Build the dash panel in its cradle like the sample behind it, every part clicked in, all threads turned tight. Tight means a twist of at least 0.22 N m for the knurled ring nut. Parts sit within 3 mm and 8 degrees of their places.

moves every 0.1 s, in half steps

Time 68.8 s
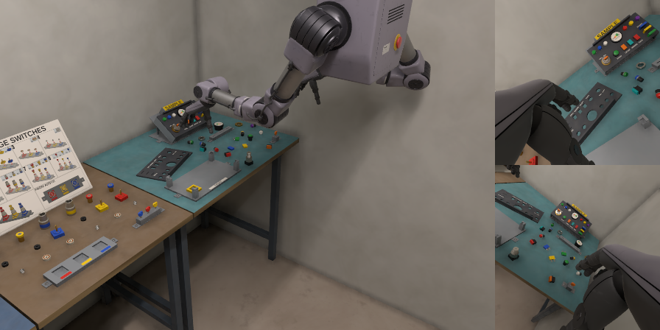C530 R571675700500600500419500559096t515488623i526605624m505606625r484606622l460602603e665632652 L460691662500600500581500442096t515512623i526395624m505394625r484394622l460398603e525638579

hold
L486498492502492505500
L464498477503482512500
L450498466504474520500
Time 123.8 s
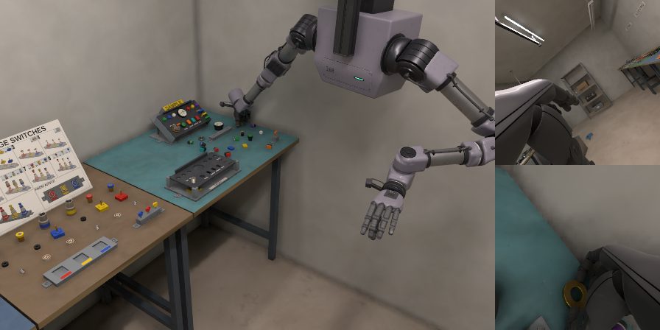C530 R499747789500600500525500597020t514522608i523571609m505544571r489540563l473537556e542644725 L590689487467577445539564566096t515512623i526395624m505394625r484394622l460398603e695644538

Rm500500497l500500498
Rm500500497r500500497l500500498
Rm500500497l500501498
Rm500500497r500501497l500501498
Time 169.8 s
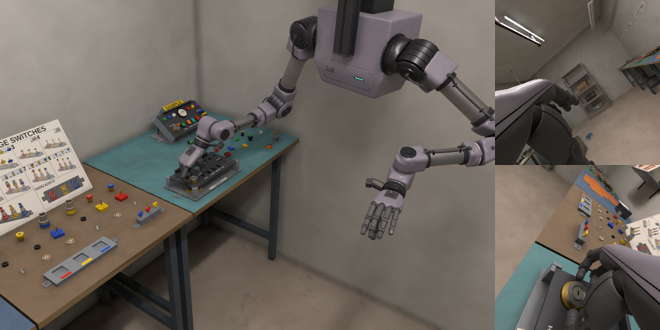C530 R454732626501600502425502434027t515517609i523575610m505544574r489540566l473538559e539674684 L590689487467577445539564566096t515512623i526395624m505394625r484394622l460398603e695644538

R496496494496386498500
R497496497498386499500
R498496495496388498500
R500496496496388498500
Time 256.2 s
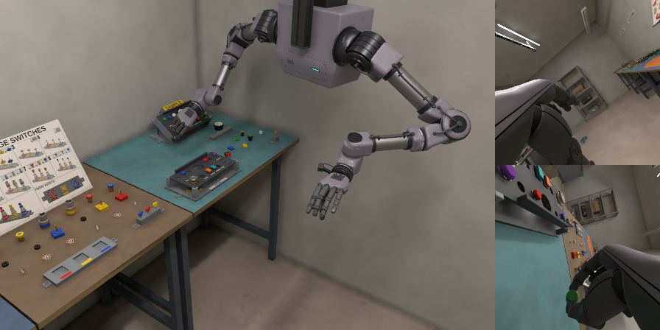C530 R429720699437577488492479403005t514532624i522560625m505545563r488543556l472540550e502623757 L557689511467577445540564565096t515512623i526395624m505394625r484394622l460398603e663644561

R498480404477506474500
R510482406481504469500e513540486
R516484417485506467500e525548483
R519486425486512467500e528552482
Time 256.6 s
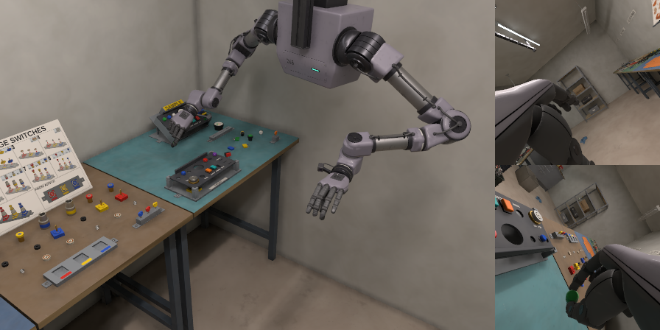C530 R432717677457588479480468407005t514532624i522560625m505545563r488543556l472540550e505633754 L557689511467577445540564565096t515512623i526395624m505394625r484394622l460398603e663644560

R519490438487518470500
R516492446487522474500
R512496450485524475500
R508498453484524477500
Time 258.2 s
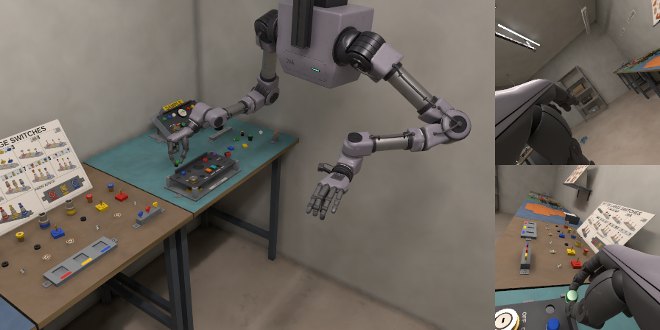C530 R437718641494591459408479467005t515532624i522560625m505545563r488543556l472540550e529674716 L557689511467577445540564565096t515512623i526395624m505394625r484394622l460398603e663644561

R500512476494528480500
R499514478495530478500
R500514480495530478500
R501516483497530479500
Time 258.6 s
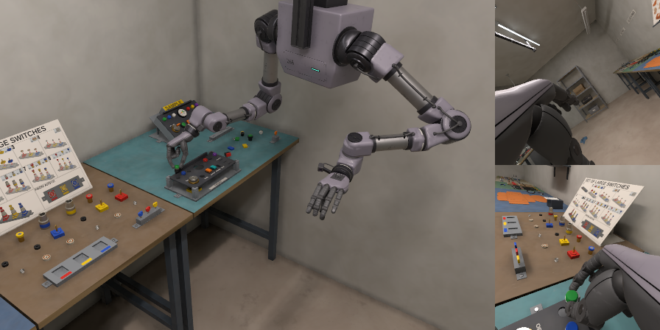C530 R438721636500589455400496491005t516532624i522560625m505545563r488543556l472540550e531678704 L557689511467577445540564565096t515512623i526395624m505394625r484394622l460398603e663644561

R502526486498528479500
R503530488499522482500
R502520495501512489500
hold
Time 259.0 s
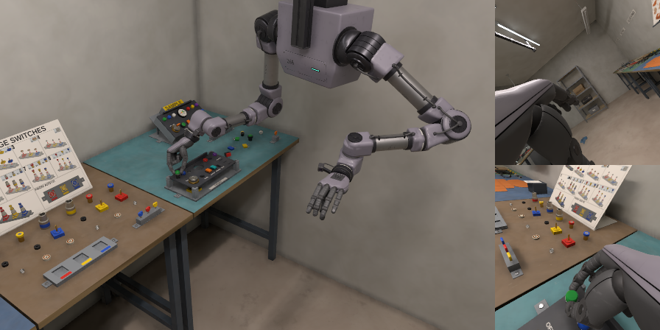C530 R438726634504589455400507505005t516532624i522560625m505545563r488543556l472540550e532680696 L557689511467577445540564565096t515512623i526395624m505394625r484394622l460398603e663644561

hold
hold
R500502500503500499500
R502504501505500498500
R501506498505500498500
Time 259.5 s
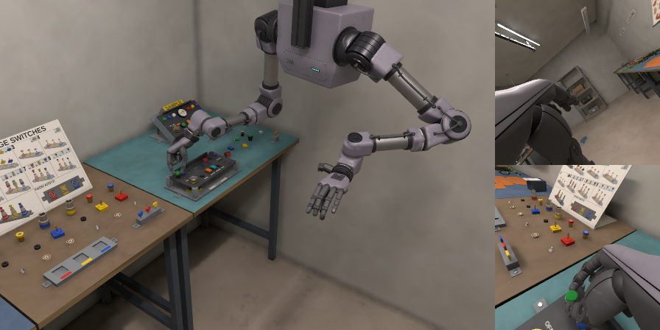C530 R438727634505590456400508505005t516532624i522560625m505545563r488543556l472540550e532680695 L557689511467577445540564566096t515512623i526395624m505394625r484394622l460398603e663644560

R500508500
R500508500
R499508502
R500506500t502513496
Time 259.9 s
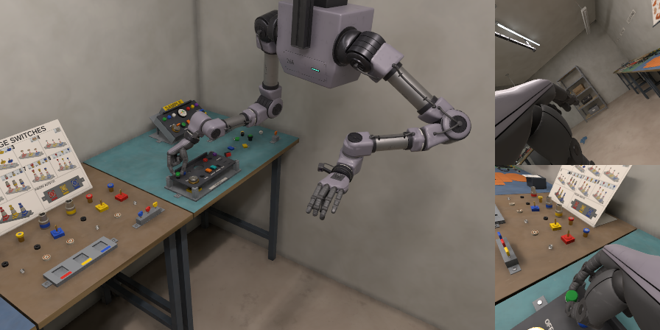C530 R438728634505590457400508505005t516532624i522560625m505545563r488543556l472540550e532680694 L557689511467577445540564566096t515512623i526395624m505394625r484394622l460398603e663644560

hold
hold
hold
R500506500
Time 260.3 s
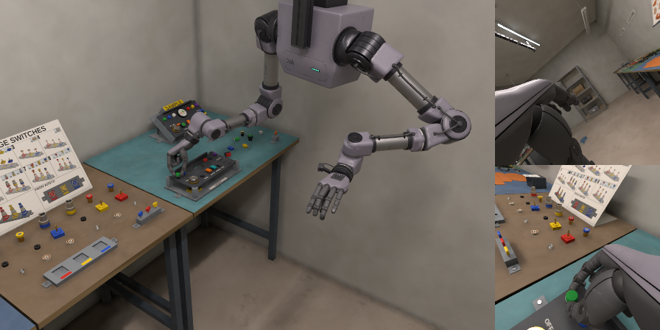C530 R438729634505590457400508505005t515532624i522560625m505545563r488543556l472540550e532680694 L557689511467577445540564566096t515512623i526395624m505394625r484394622l460398603e663644560

R500512500
R500510500
R500504500t502509498i499490497
Rt501503499i500497499
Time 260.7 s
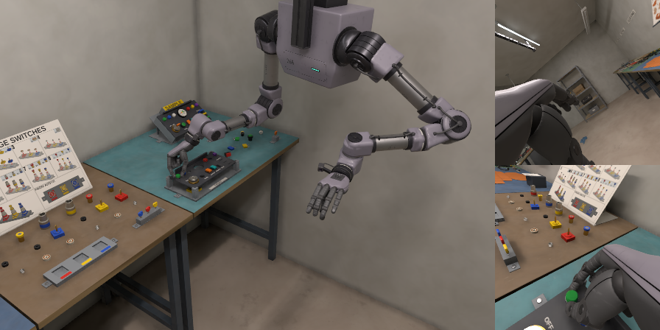C530 R438730634505590457400508505005t515532624i522560625m505545563r488543556l472540550e532680694 L557689511467577445540564566096t515512623i526395624m505394625r484394622l460398603e663644560

Rt500499500i500501500
hold
Rt500499500i500501500
Rt500499500
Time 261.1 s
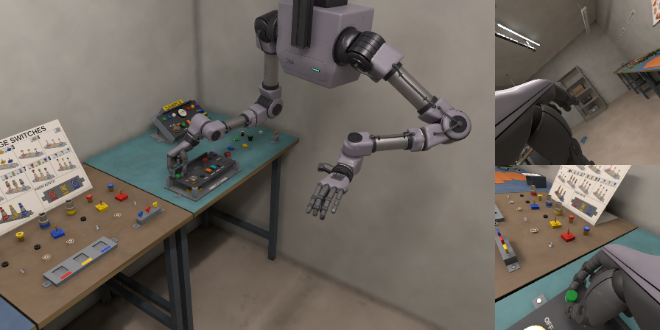C530 R438730634505590457400508505008t515530624i522562625m505545563r488543556l472540550e532680694 L557689511467577445540564566096t515512623i526395624m505394625r484394622l460398603e663644560

Rt500497500i500503500
Rt500494500i501506500m500499503r500499503l500499503
Rt500493500i501507500m500498507r500499505l500499504
Rt500496500i501507500m500498507r500499505l500499505
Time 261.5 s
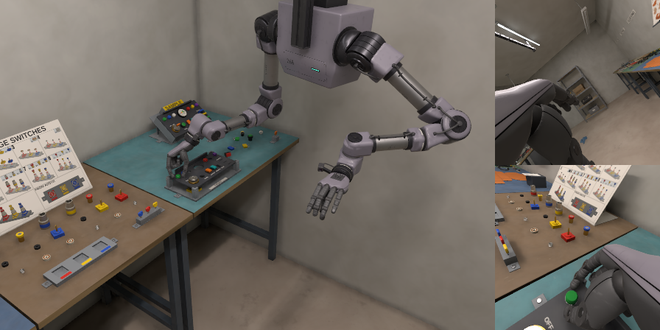C530 R438730634505590457400508505015t515525624i522566625m505544566r488542559l473539553e532680694 L557689511467577445540564566096t515512623i526395624m505394625r484394622l460398603e663644560

Rm500500507r500499505l500499505
Ri500504501m500500505r500499505l500499504
Rr500499504l500499503
hold
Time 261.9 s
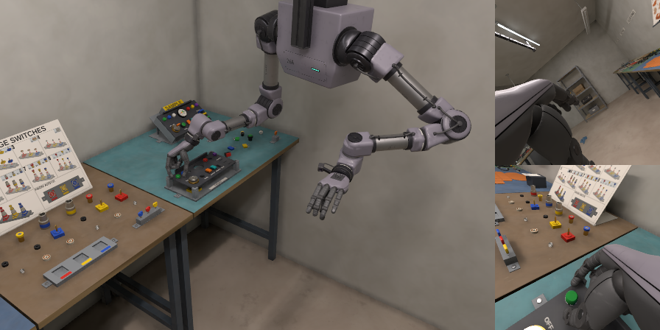C530 R438730634505590457400508505018t515524624i523570625m505543574r489541565l473538558e532680694 L557689511467577445540564566096t515512623i526395624m505394625r484394622l460398603e663644560

R500502500i500501501l500500501
R500500500l500500501
R500494500i500501500
R500486500
R500480500i500499500
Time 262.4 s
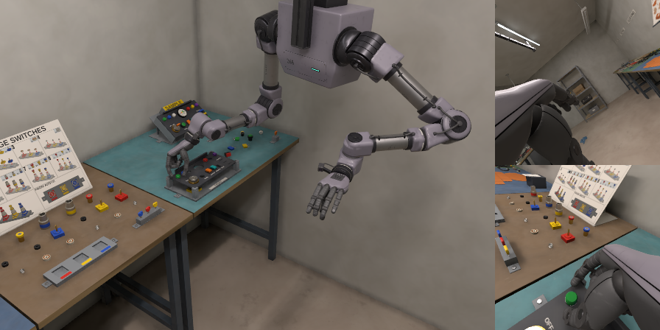C530 R439729634505590457400508505018t515524624i523571626m505543574r489540566l473538560e532680694 L557689511467577445540564566096t515512623i526395624m505394625r484394622l460398603e663644560

R497480501501500503500t500498501i500500499
R481476502503494512500i500499500
R466472507505488522500t500499500
R458474514510486527500
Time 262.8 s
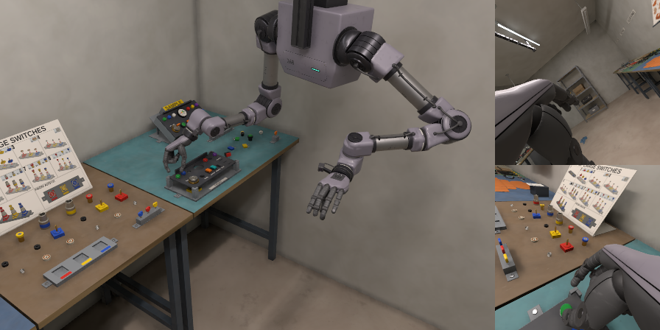C530 R436724634500591459400501502020t515522625i523570626m505543574r489540566l473538560e530680696 L557689511467577445540564566096t515512623i526395624m505394625r484394622l460398603e663644560

R462482520515484529500
R466486522517482530500i500501500
R471490524517482530500
R474490523518480528500
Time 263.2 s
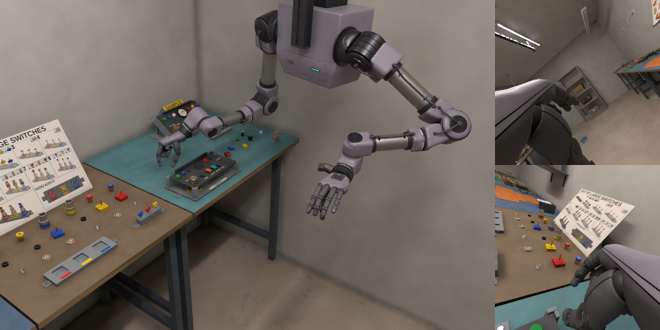C530 R427721639485594468403481489019t515522624i523571626m505543574r489540566l473538560e528679701 L557689511467577445540564566096t515512623i526395624m505394625r484394622l460398603e663644560

R475490521519480526500
R475492521519480526500
R479494521519480526500
R485494519520480524500
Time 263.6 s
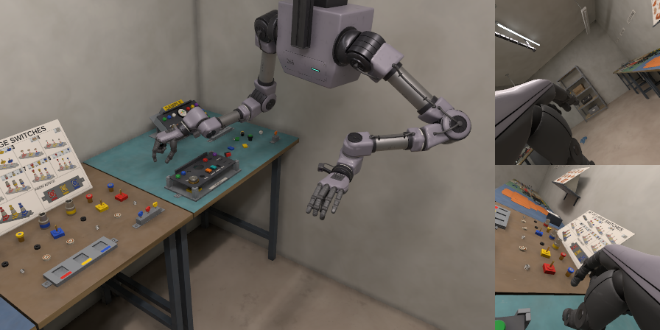C530 R421718645468593479413463468019t515522624i523571626m505543574r489540566l473538560e525677706 L557689511467577445540564566096t515512623i526395624m505394625r484394622l460398603e663644560

R485494519520480524500
R485494518520478524500
R485496518520478524500
R489496515520478523500
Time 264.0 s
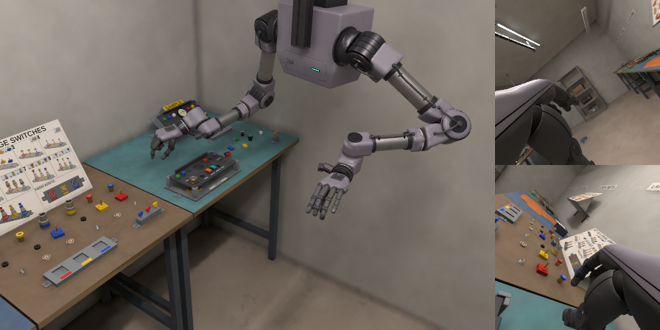C530 R417717649455588487427455449020t515522624i523571626m505543574r489540566l473538560e523675711 L557689511467577445540564566096t515512623i526395624m505394625r484394622l460398603e663644560

R491496516520476523500
R493496515520476523500
R494496513521476521500
R497498512521476521500
